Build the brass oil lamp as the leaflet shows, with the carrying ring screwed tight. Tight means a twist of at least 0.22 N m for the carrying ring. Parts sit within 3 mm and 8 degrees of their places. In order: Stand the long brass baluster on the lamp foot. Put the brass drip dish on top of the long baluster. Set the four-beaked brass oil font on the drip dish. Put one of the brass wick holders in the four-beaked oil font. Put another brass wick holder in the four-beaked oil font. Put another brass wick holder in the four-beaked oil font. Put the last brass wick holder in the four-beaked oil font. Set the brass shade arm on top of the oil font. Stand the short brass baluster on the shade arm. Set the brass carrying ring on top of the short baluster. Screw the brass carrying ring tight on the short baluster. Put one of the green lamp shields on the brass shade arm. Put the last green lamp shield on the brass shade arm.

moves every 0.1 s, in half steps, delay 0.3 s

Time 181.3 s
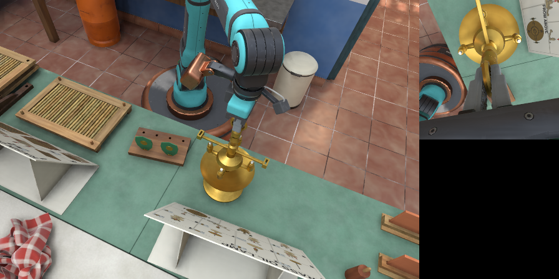C555 R530646360500600500454500411008

R498498504500544500500
R498498504500546500500
R498498504500546500500
R498498504500546500500
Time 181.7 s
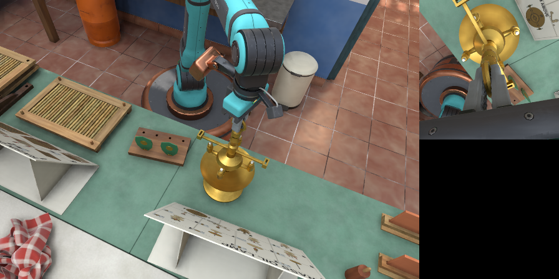C555 R530646360500600500432500427008

R499498502500544500500
R499498502500534500500
hold
hold
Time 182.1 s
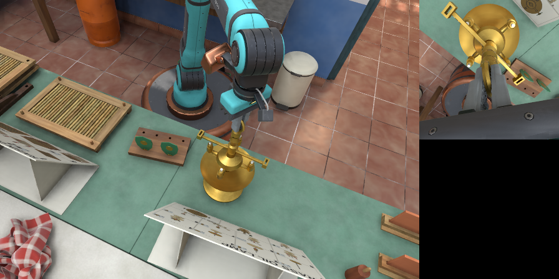C555 R530646360500600500415500448008

hold
hold
R498498504500500500540
R498498504500498500540
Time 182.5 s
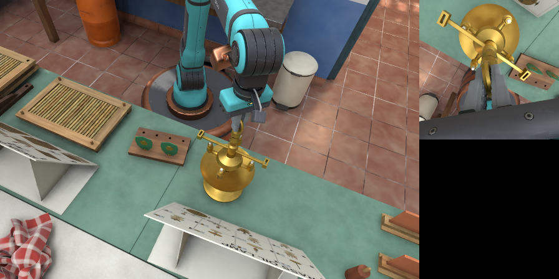C555 R530646360500600500408500461008

R498498504500492500539
R498496504500478500500
R499496502500440500500
R499496502500402500500
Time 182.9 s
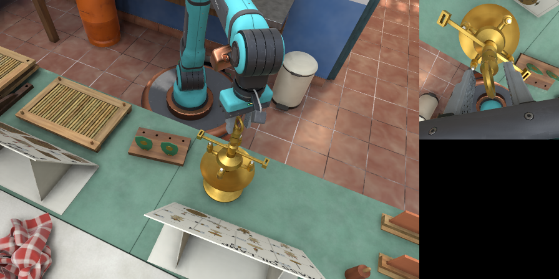C555 R530646360500600500408500461048

R499498502500374500500
R498498504500366500500
R498498504498362499500
R498496504498362499500
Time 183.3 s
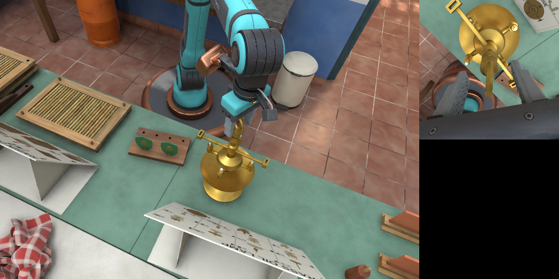C555 R530646360500600500430500429057

R498496504498362499500
R499496502499364502500
R499498502499364502500
R499498502498362499500
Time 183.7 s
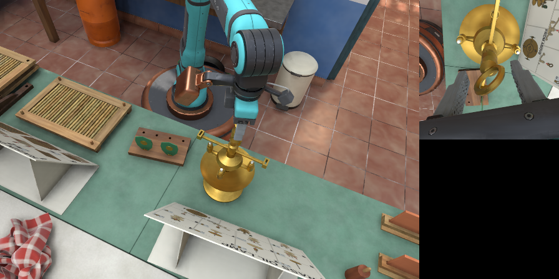C555 R530646360500600500505500400057

R498498504498362499500
R498496504498362499500
R498496504500364500500
R498496504500364500500
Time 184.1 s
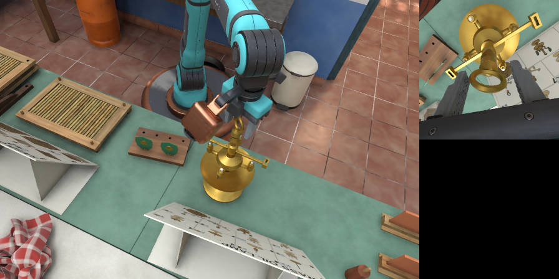C555 R530646360500600500577500436057

R498498504500364500500
R498498504499362497500
R499496502501362498500
R499496502501362498500
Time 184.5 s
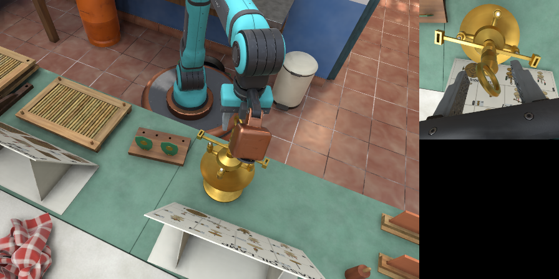C555 R530646360499600500599501513057

R499496502500364500500
R498498504500364500500
R498498504500362500500
R499498502501362498500
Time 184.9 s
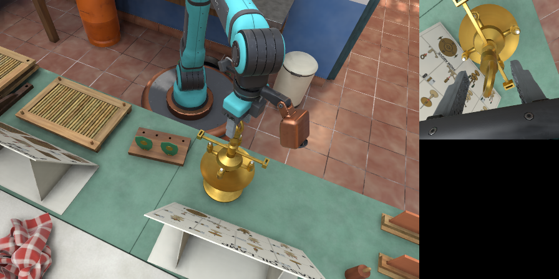C555 R530646360500600500557500582057

R499496502501362498500
R499496502500364500500
R498496504500364500500
R498498504500362500500
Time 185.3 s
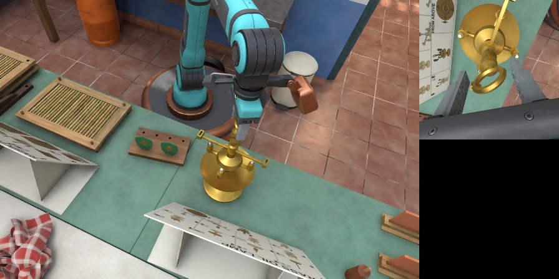C555 R530646360500600500479500598057

R498498504502362501500
R499498502500370500500
R499496502499410502500
R499496502500454500500
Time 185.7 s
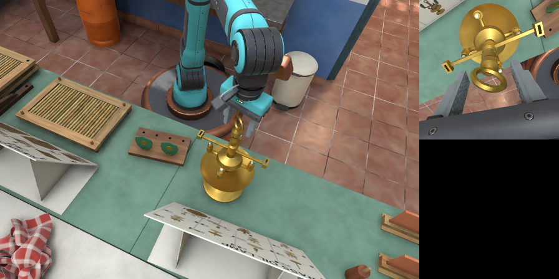C555 R530646360500600500414501551057

hold
hold
hold
R498498504499500502460
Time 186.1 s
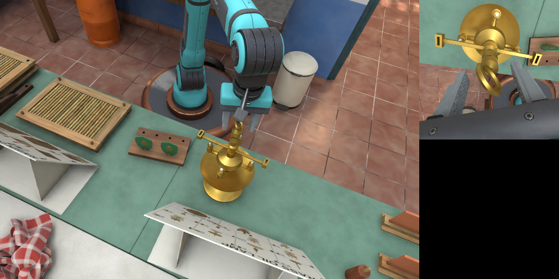C555 R530646360500600500400500503057

R498498504499502502460
R498498504500508500460
R498496504500522500466
R499498502500560500500
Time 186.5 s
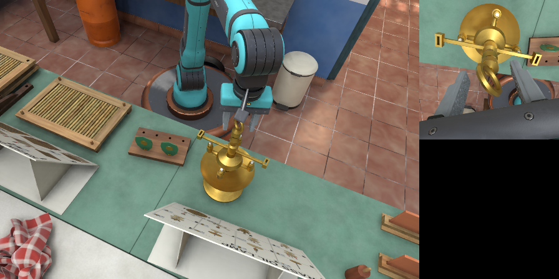C555 R530646360500600500400500502045

R499498502500598500500
R499498502500626500500
R499498502500636500500
R499498502500638500500
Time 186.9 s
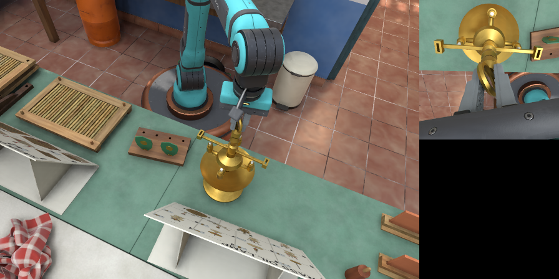C555 R530646360500600500403500523008

R499498502498638499500
R499498502498636499500
R499498502500636500500
R499498502500636500500
